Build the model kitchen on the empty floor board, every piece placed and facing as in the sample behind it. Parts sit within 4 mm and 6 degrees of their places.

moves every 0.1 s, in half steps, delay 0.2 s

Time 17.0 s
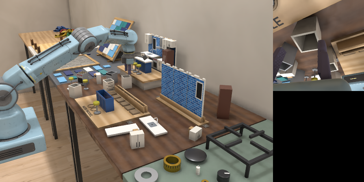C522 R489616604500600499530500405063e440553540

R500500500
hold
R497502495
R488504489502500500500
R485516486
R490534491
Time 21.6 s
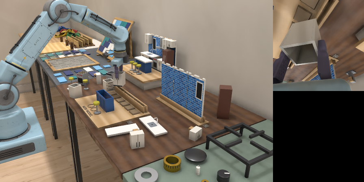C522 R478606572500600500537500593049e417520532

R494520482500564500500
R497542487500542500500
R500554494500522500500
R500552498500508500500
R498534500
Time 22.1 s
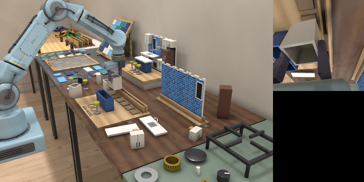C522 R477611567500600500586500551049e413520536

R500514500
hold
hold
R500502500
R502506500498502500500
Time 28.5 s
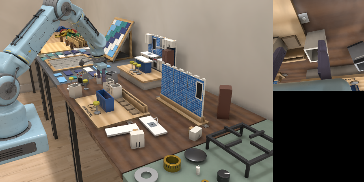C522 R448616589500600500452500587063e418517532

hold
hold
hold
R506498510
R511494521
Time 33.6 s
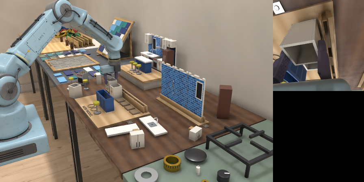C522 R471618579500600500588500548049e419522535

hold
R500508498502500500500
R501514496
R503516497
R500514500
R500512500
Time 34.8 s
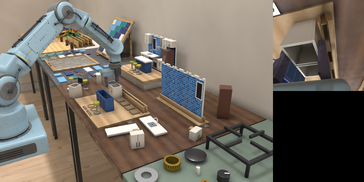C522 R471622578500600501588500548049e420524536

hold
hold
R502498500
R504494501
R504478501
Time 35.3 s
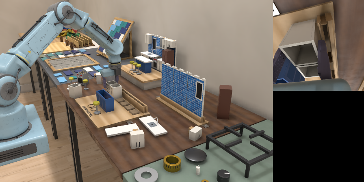C522 R471622578500600501588499548059e420524536

R501464502
R497458505
R487462509
R463478524
R434496541500500500484
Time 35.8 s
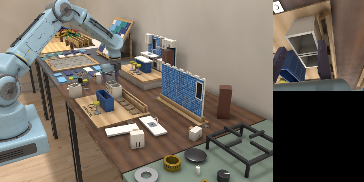C522 R471615579500600501588499548059e419521534

R409508559
R394508568
R387508571498502500500
R389508571
R395510566
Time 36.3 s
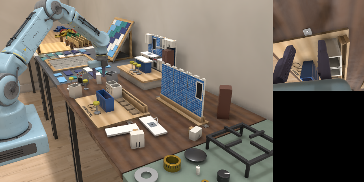C522 R450614593500600501588499548043e406519539

R412508556500500502500
R444514535
R470520519e493514511
R492514508
R500504502
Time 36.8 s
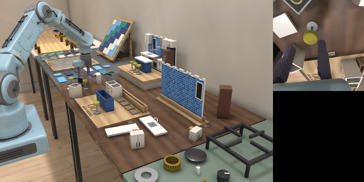C522 R427618607500600500588500547043e392524547

hold
hold
R508510492
R513520483
R512534486498498500500
R503538495
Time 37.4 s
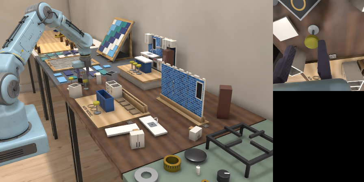C522 R427619607500600500588500547043e393525548

R498528500
R495510497500500500482
hold
hold
hold
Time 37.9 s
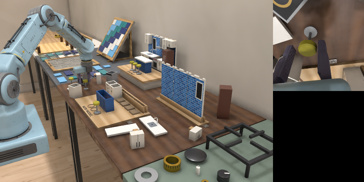C522 R428626605500600499588500548041e394528549

R500496500
R500482500
R501464496500498500494
R505444481502486500500
R508432459502472500500
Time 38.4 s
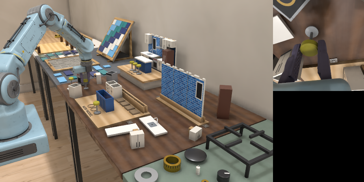C522 R428625605500600499588500548029e393527548

R516434428500450500500
R521446402498432500500
R524454388500422500500
R524460382500418500500
R524482382500416500500
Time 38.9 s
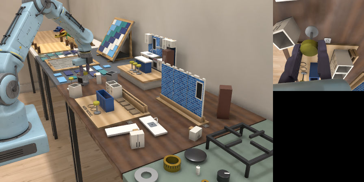C522 R432608588500600500559500580029e398506530

R523506384498416500500
R526526381498416501500
R525536385500420502500
R521544400500430500500
R515546423500446500500
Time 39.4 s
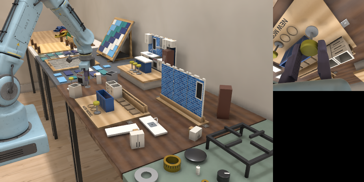C522 R437607559500600500493500600029e406496513

R507544456500468500500
R503540478500486500500
R501524494
R500508498498498500500
R500500500
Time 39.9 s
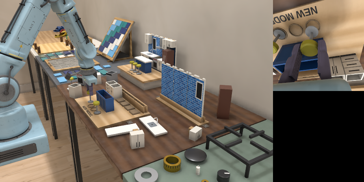C522 R441619542500600500452499588029e417497508

hold
hold
hold
R500508502502500499500
R499514504503500497500
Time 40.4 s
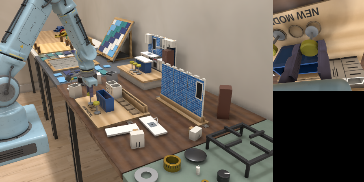C522 R441620541500600500452500588029e417498509

R499516504
R500512502
R502510500
R500506500
R500502500
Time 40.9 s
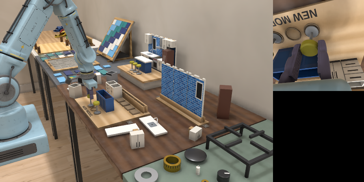C522 R441623542501600501452500588029e418500511

hold
hold
R500502500500500500510
hold
hold
hold
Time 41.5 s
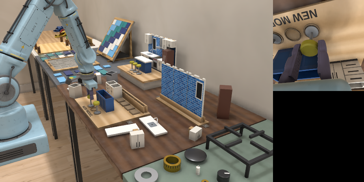C522 R441624542501600501452500588036e418500512

R500498502
R497496503
R497486503
R500472502
R502448509500496500500
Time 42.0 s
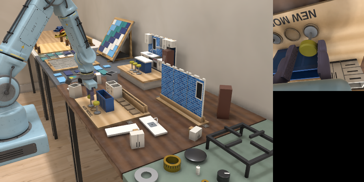C522 R440623543501600501452500588039e418500512

R505422520500488500500
R510426544500468500500
R518454577500444502500
R524486603500428502524
R528504616500418502500
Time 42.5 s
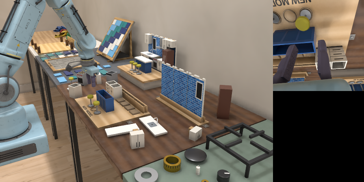C522 R442607549502600501438500578039e412494505

R528512618500416500500
R529516621502414500500
R527516622502412500500
R527516620500414500500
R525516614500420500500
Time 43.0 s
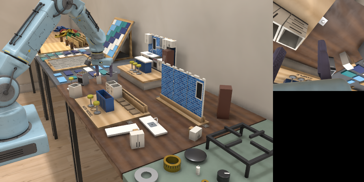C522 R450608581500600501401500512063e424508517

R523514605502426500500
R522512594502432500500
R519512581502442499500
R515512570502452499500
R513510561500458500500
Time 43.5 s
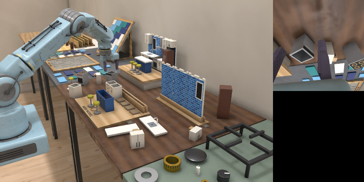C522 R457611609500600500416500445063e431532534

R511514546500466500500
R507522531500478500500
R505516514502488499500
R500508506
R500500500500500500500
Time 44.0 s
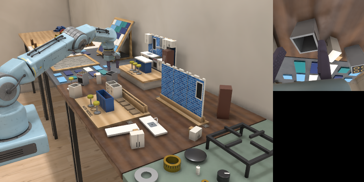C522 R459615621500600500436500423063e428553546

hold
hold
R492506506
R486512513500502500500
R486530513
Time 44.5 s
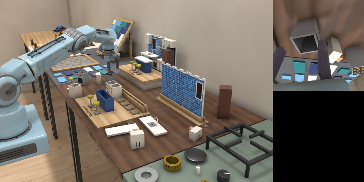C522 R459616622500600500437500422063e427555547

R492542508
R497542503
R500528502
R501516502
R503506503500500500483
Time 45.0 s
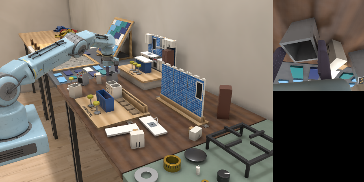C522 R457625624500600500437500423063e426561549

hold
hold
hold
R500500500500500500493
hold
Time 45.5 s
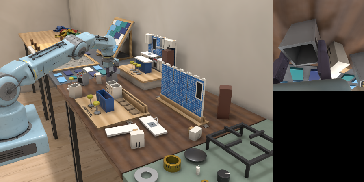C522 R457625624500600500437500423050e426563550

R502496500
R505488495500502500500
R510478486500504500500
R526464461502508500500
R541456434500514500500
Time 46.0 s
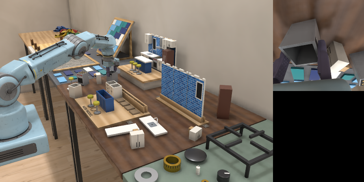C522 R458624623500600500436500423049e426562550

R555446413500518500500
R558442401500520500500
R547444394500520500500e539404411
R533448385500520500500
R516454378500516500500
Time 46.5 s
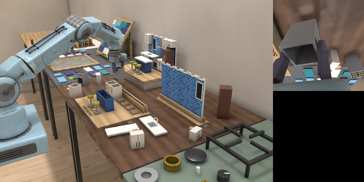C522 R471611603500600501425501434049e436539534

R503456373498514501500
R497458371498514501500
R497462373500514502500
R497466382500514500500
R497476398498512500500
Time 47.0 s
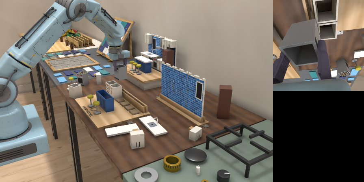C522 R473599569500600500416500445049e439513508

R496508433
R501548465500502502500
R501586488
R500604498500502500500
R500586502
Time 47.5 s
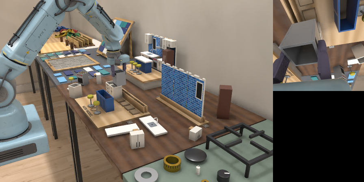C522 R473602550500600500412500452049e436503493

R500554500
R499524498
R500508500
hold
hold
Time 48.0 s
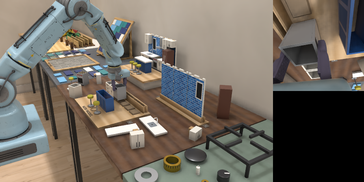C522 R472618549500600500412500452049e443511499

R501508502
R503514505500500498500
R503518503
R500516500
R500512500
R500508500
